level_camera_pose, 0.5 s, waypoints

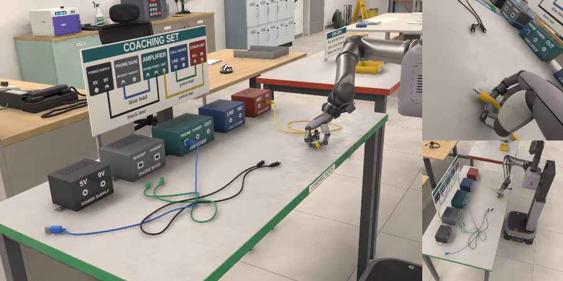R 314 548 1411, 0 97 -26, -100 0 0, 0, tips 15 30 89, 16 47 91, 4 34 54, -8 36 47. Base. Camera 546, -2 34 94, 100 6 0
R579637603500597474400500500000t500500500i500500500m500500500r500500500 B500500500

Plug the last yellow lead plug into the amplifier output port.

R576624617494597475402500522000t505526480i506475477
